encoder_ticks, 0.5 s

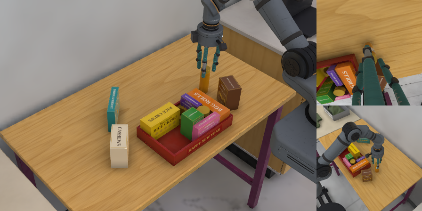R joints 14 -9 47 91 -12 48 -48, 628 -74 115, 0 1 -100, 50 -86 0, 56. Torso joints 836. Base. Camera -321 1092 1216, 54 -52 -66, -68 -73 2
2213,1941,2588,3085,1911,2594,1498,56,836,0,0,2048

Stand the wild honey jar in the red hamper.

2212,1941,2598,3085,1912,2581,1504,35,836,0,0,2048
